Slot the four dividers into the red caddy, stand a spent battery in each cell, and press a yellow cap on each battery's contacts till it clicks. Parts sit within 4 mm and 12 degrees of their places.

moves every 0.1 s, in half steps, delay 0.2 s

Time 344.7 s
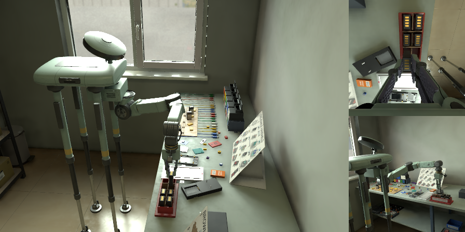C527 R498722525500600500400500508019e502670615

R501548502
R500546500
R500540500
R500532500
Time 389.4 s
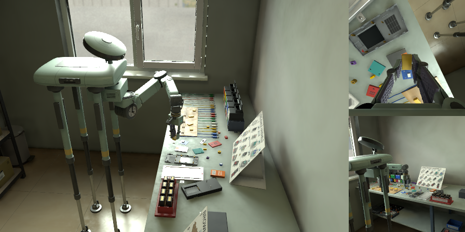C527 R503733626500600501418499557024e487667711

R494488365498478501500e577504373
R494490365497478499500e558494370
R492488366497480499500e551512368
R494488365497480499500e540516366
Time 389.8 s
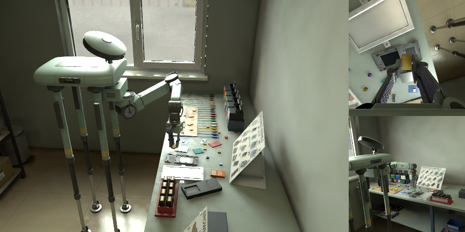C527 R502730597499600501410499543024e504666683

R494488365500478500500
R494488365499480498500
R493490363497482499500
R495492367497482499500
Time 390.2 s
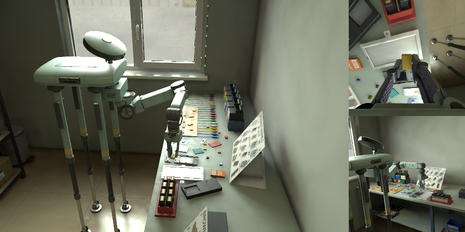C527 R500727568499600501404499528024e510667653

R496496364497482499500
R496498364497484497500
R495500369499488496500
R496500375499490498500
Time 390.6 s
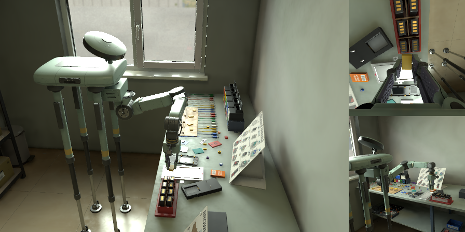C527 R498726538499600501401499515024e505668624

R498506396497492499500
R500510418
R502516450
R503518475
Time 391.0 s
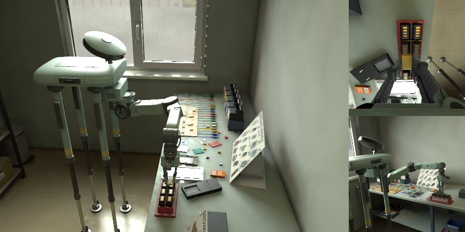C527 R497726514499600501400499508024e495672602

R506514493
hold
hold
R502500499
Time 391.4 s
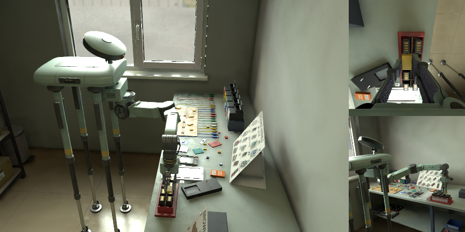C527 R497729509500600500400500508024e493674599

hold
hold
hold
R499502492
R499506481500498500500
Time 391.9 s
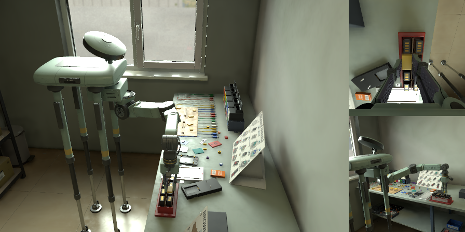C527 R497729508500600500400500508024e493674599

R497508471
R498510467
R497514471
R498516479
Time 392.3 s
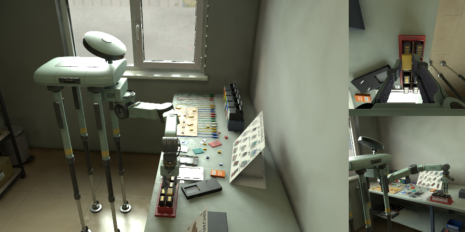C527 R497730504499600500400499507024e489676593

R498514490
R499514496
R500512500
R503510501
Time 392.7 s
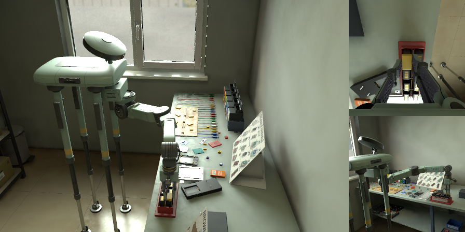C527 R496733500500600500400500507024e487678590

R501508502
R500508500
hold
hold
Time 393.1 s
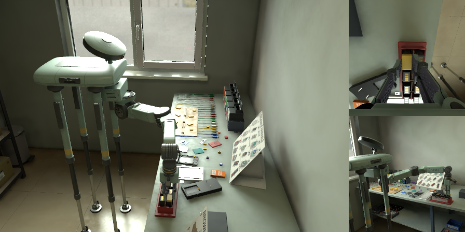C527 R496736500500600500400500507024e487679590

hold
R500500500500500500510
hold
hold
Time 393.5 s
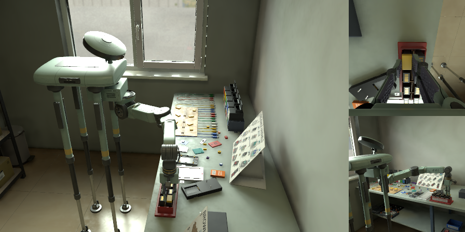C527 R496736500500600500400500507026e487679590

hold
R500494500
R500484500
R500482500
